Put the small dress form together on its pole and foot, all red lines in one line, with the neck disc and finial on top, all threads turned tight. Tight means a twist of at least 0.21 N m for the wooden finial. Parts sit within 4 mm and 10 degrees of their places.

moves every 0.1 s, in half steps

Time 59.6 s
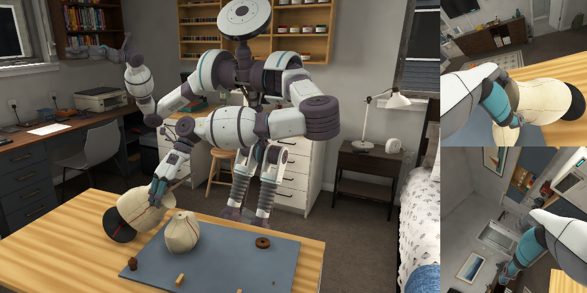C521 R357521588487495401401499513119t521486652i530630654m506630655e396618704 L443634493476597507524499597078t522492653i530394654m506392654e574564482

L448472503492512475500
L443472506490514476500
L444476509490514476500e410460511
L446478513490512476500e408460516
L445480515489512477500e409468520
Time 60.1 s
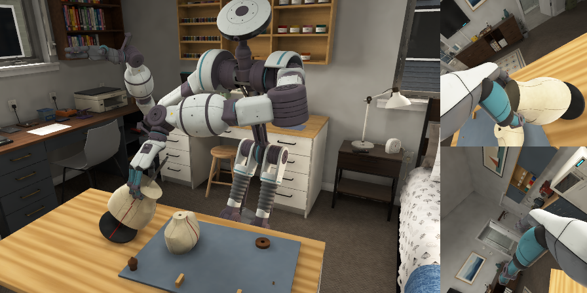C521 R357521588487495401401499513119t521486652i530630654m506630655e396618704 L429627495499600500534500594078t523492653i530394654m506393654e550555484

L444484518489514477500e411472523
L447488519489514477500t498477499m501506500e411474528
L449490523487514477500e414478533
L449492527487514477500e416482537
L450496529488514479500t496477499e417482540
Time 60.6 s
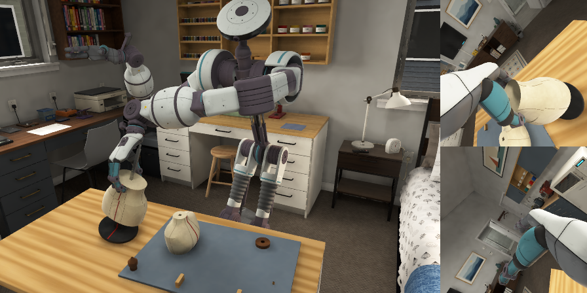C521 R357521588487495401401499513119t521486652i530630654m506630655e396618704 L415625500521597488545501589078t524492653i531394654m506392654e525548491

L452498530486512480500
L450500531485508478500
L450504531487504477500
L453506527490498478500
L458510523490494480500e420504563
